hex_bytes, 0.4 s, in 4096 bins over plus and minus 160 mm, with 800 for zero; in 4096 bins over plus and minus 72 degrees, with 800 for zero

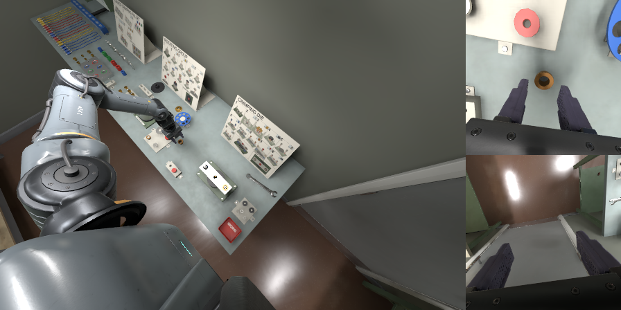R 495 320 -273, 0 100 0, -71 0 71, 94. L -343 866 447, 0 100 0, 71 0 70, 45. Base. Head 45 69. Camera 931, 0 93 36, 100 0 0

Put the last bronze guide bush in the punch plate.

8008008008008008000007F981798F80080080084E800800800800800
